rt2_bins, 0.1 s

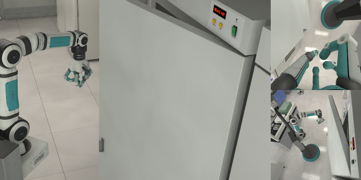R 469 -95 1409, 0 0 -100, 0 100 0, 20, tips 0 0 147, 26 -9 108, 16 22 108, -16 22 108, -26 -8 108. Camera -983 -1009 2373, 80 33 -50, 41 -91 5

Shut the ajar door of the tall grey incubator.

0 128 128 135 128 128 128 222 128 128 128 128 128 128 128 128 128 128 128 128 128 128 128
